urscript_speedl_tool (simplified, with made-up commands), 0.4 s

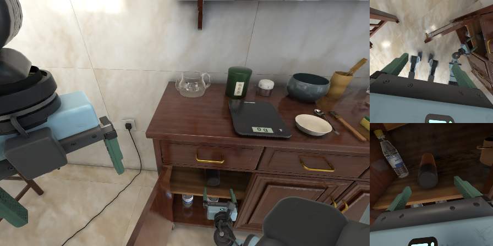R 152 696 417, 5 17 98, 100 1 -5, 108. L -152 204 130, 0 100 0, 79 0 61, 110. Camera 756, 0 59 81, 100 0 0

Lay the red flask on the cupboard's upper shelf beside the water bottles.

right: speedl(in_tool([0.022, 0.001, -0.132, 0.00, 0.00, 0.00]), a=5)
right: rq_move(4)
left: speedl(in_tool([0.000, 0.000, 0.000, 0.00, 0.00, 0.00]), a=5)
left: rq_move(0)
